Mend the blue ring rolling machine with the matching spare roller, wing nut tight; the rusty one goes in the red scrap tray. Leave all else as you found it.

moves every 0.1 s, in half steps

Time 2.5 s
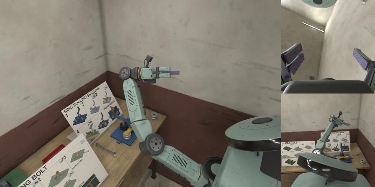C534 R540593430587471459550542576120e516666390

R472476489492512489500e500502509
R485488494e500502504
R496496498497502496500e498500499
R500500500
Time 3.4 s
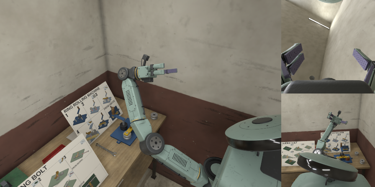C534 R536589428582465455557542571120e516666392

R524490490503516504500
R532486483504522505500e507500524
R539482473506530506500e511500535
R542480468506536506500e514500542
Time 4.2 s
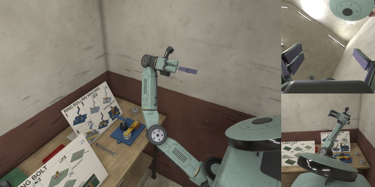C534 R551582414553479418581542541120e523665407

R518492421520560513500e537494563
R503500415524564515500e545498565
R483508414528566515500e552498569
R463520417534568514500e557498571
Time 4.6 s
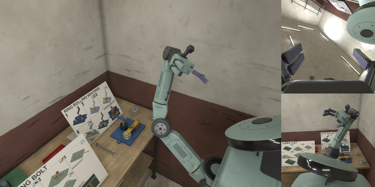C534 R552582397514498401588546511120e531664420

R440532427539566512500e562498567
R419548443544566508500e568498564
R403562461547564505500e573500562
R394578486549562501500e577502560
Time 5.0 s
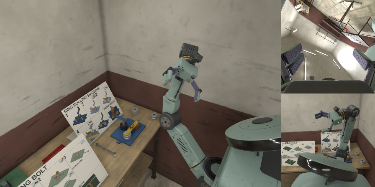C534 R537591385468527409584553486120e545664432

R384594513552558496500e581504557
R387606541551554489500e585504553
R392618569550550484500e588504547
R407628593550548479500e589506541
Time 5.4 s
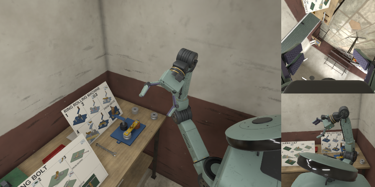C534 R514612391442557442580554474120e561665443

R424636616546542473500e590506535
R448640631542538468500e591506529
R472644641537534465500e591508524
R497644646532530462500e590508519
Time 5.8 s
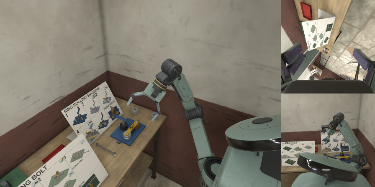C534 R502641417447582478583545468120e579667449

R518638644525526461500e586506512
R537634638519524460500e580506507
R552624623514520462500e576508502
R564616609510518465500e571508499
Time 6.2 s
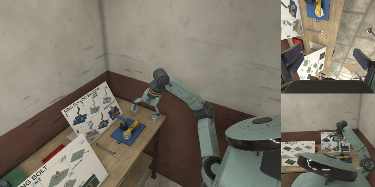C534 R509668445469595497587527459120e596669451

R572606598506516467500e567508498
R574596583503512470500e560506494
R570580565500510475500e551504493
R563568552500508479500e544504494
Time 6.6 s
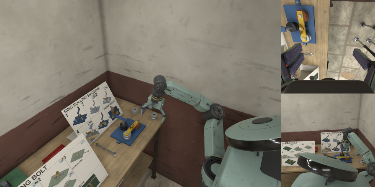C534 R523689462490600501587509451120e608670450

R553552540500508484500e532502495
R542540527498506487500e523502494
R527524517499504490500e514500496
R514512508
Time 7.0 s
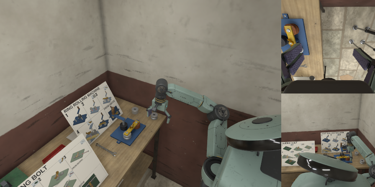C534 R532697468499600500585500447120e614671449

hold
hold
hold
Re498506504
Re493520512
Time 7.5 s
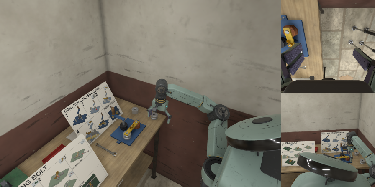C534 R533698468500600500585500447120e614671450

hold
hold
hold
hold
B504503499
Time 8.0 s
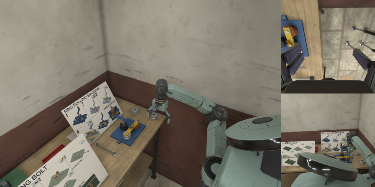C534 R533698468500600500585500447120e613674451

B512509496
B523517493
B533524490
B541530488
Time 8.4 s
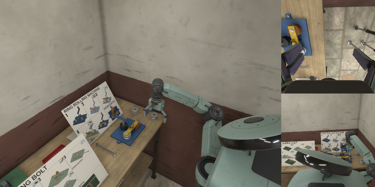C534 R525698470500600500584500446120e605674451

B548535485
B553539484
B555540483
B555540483
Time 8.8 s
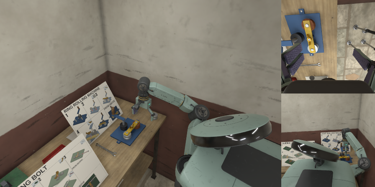C534 R505698475500600500581500442120e584674452

B551537484
B548535485
B540529488
B532523490
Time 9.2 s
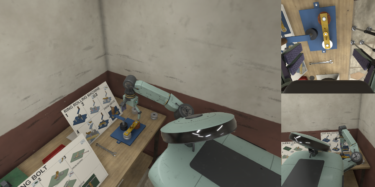C534 R486698480500600500579500439120e565674455

B522516493
B512509496
hold
hold
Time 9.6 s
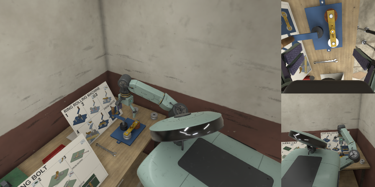C534 R481698482500600500578500438120e559674456

hold
hold
hold
hold
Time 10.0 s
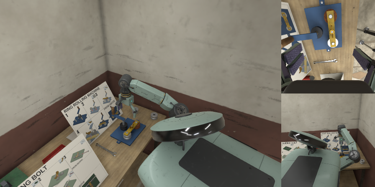C534 R481698482500600500578500438120e559674456

R512526503500494500460
R521552506500488500460
R529568509500486500460e542522491
R529562507500486500460e543510485
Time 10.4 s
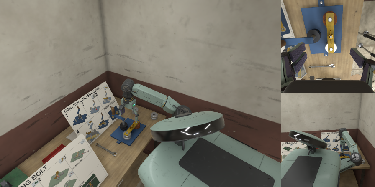C534 R485708484500600500583500444105e564678455

R525550503500490500460e532512489
R517536505500492500460
R507518503500496500460
R504506501500498500460
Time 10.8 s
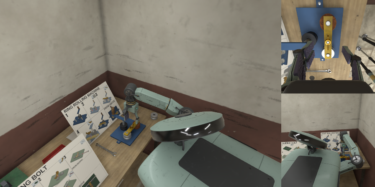C534 R488714484500600500585500448068e569680454

R500500500500500500465
R500500500
hold
hold
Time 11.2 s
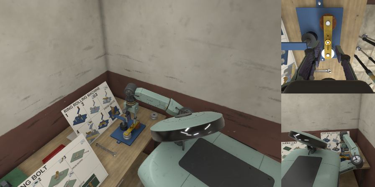C534 R488714484500600500585500448038e569680454

hold
R500522500
R502544501
R501554503
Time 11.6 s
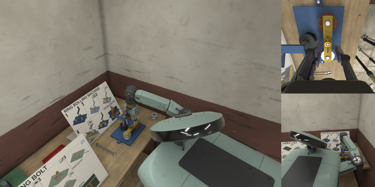C534 R488720484500600500585500448038e570683454

R501546503
R500540500
R500532500
R500520500
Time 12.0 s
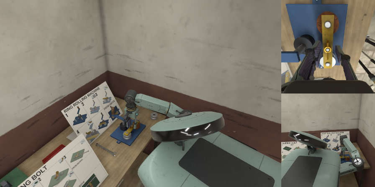C534 R488728484500600500585500448038e571687455

hold
hold
hold
R500500500500500500462
hold
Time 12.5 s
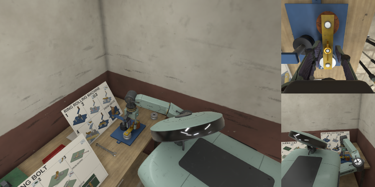C534 R488728484500600500585500448037e571687455

hold
hold
hold
hold
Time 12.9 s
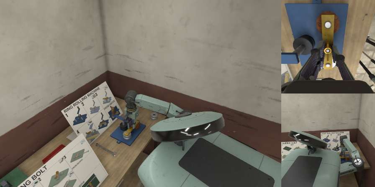C534 R488728484500600500585500448018e571687455

hold
hold
R500498500500478500500e501490496
R500498500500436500500e502486494
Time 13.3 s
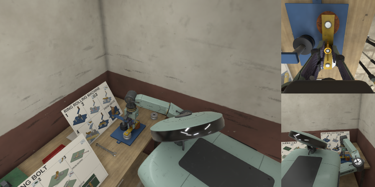C534 R488728484500600500588500452017e571687455

R500498500500404500500
R500498500500392500500e501498498
R501498498500392500500e501496498
R501500498500392500500
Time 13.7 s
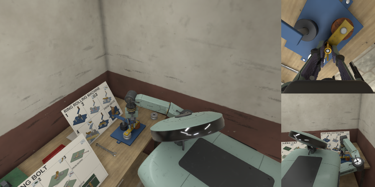C534 R488728485500600500598500521017e572686454

R501500498500402500500e501496498
R501500498499412497500
R501500498499438497500e498496499
R501500498498470499500
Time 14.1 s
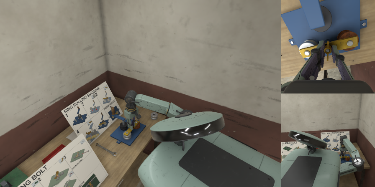C534 R488728485500600500569500572017e571686455

hold
hold
R501500498500500500538
hold
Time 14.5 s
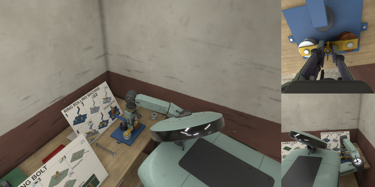C534 R488728485500600500566500575018e572686455

hold
hold
hold
hold
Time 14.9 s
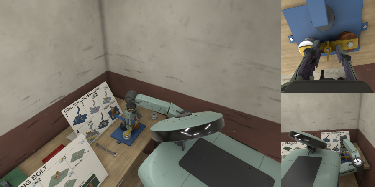C534 R488728484500600500566500575046e572687455

hold
hold
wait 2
R497498501
R480494501
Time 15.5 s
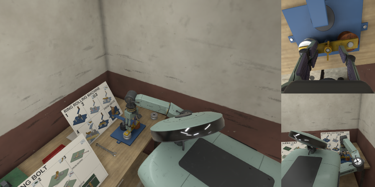C534 R488728484500600500566500575056e571687455

R461490500
R446494489
R445498476
R460500459
